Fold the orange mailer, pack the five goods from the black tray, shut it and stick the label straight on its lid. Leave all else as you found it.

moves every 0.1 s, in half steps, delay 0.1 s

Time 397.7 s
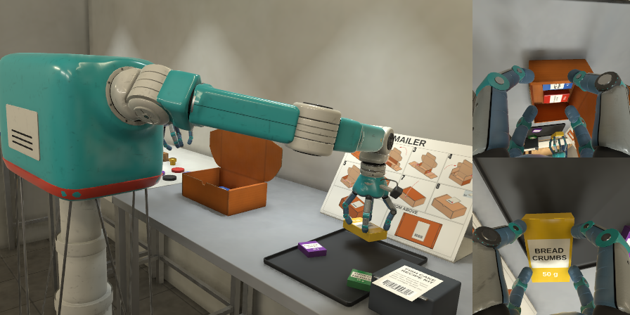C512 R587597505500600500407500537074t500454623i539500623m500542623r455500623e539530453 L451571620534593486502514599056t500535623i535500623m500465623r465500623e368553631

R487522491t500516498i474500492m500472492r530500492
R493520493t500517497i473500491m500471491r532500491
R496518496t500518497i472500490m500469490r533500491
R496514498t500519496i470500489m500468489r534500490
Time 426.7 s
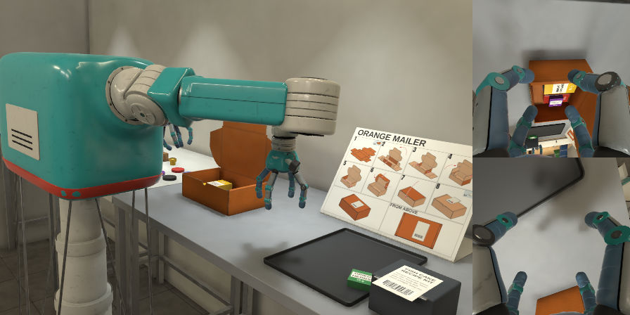C512 R533582501500600500416500554102t500442623i558500623m500558623r443500623e533516430 L451571620534593486502514599056t500535623i535500623m500465623r465500623e368553631

R569504422500494500500
R569504424500494498500
R569504424500494498500
R567504421500494500500
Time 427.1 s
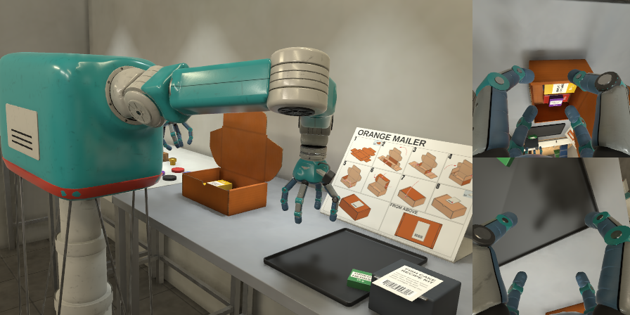C512 R549584485500600500414500551102t500442623i558500623m500558623r443500623e526506420 L451571620534593486502514599056t500535623i535500623m500465623r465500623e368553631

R567504421500494500500
R569504422500494500500
R569504424500494500500
R565504427498494500500
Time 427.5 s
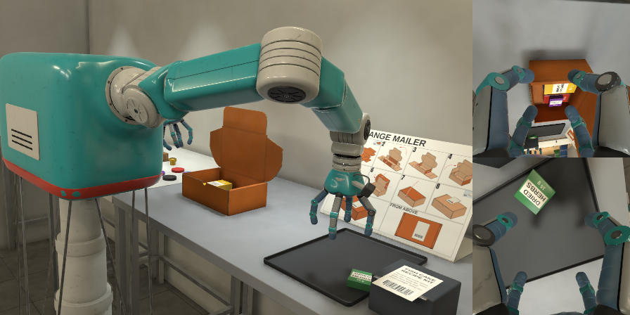C512 R564585468500600500412500547102t500442623i558500623m500558623r443500623e522501416 L451571620534593486502514599056t500535623i535500623m500465623r465500623e368553631

R538500453498496498500
R512498483
hold
R498498500500500500500
